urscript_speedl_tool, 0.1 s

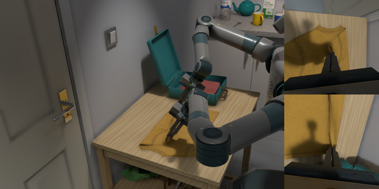R 151 829 1435, -43 87 25, -75 -50 43, 3. L 74 829 1140, -43 87 25, -76 -50 43, 3. Base. Camera 858, -3 47 88, 100 7 0

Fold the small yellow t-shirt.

speedl(in_tool([0.000, 0.000, 0.000, 0.00, 0.00, 0.00]), a=5) # right
rq_move(249) # right
speedl(in_tool([-0.004, 0.009, 0.006, 0.00, 0.00, 0.00]), a=5) # left
rq_move(255) # left
set_base([0.000, 0.000, 0.00])
